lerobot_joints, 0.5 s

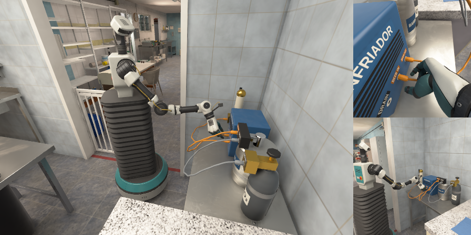R joints 34 16 58 -22 -73 131, 597 -491 87, 64 -9 -76, -43 -86 -26, 22, tips 15 21 125, 15 71 127, 6 44 68, -10 40 61, -22 40 55. Torso joints 392. Base. Camera 101 -1275 711, 19 85 -49, 97 -23 -1
{"j1.pos": 34.4, "j2.pos": 15.9, "j3.pos": 58.4, "j4.pos": -22.1, "j5.pos": -72.7, "j6.pos": 130.5, "grip.pos": 23, "thumb_x.pos": 14.9, "thumb_y.pos": 20.8, "thumb_z.pos": 125.3, "index_x.pos": 15.2, "index_y.pos": 71.2, "index_z.pos": 126.8, "middle_x.pos": 6.3, "middle_y.pos": 44.0, "middle_z.pos": 68.4, "ring_x.pos": -10.2, "ring_y.pos": 40.4, "ring_z.pos": 61.3, "little_x.pos": -21.5, "little_y.pos": 39.6, "little_z.pos": 55.1, "t1.pos": 391.7, "forward.pos": 0.0, "left.pos": 0.0, "turn_left.pos": 0.0}

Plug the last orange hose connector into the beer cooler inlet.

{"j1.pos": 28.2, "j2.pos": 17.0, "j3.pos": 73.5, "j4.pos": -19.0, "j5.pos": -81.0, "j6.pos": 128.3, "grip.pos": 52, "thumb_x.pos": 15.2, "thumb_y.pos": 2.8, "thumb_z.pos": 124.3, "index_x.pos": 15.0, "index_y.pos": 90.5, "index_z.pos": 124.8, "middle_x.pos": 6.3, "middle_y.pos": 43.4, "middle_z.pos": 74.6, "ring_x.pos": -10.2, "ring_y.pos": 40.1, "ring_z.pos": 65.9, "little_x.pos": -21.4, "little_y.pos": 38.9, "little_z.pos": 59.6, "t1.pos": 391.7, "forward.pos": -0.1, "left.pos": 0.1, "turn_left.pos": 0.0}
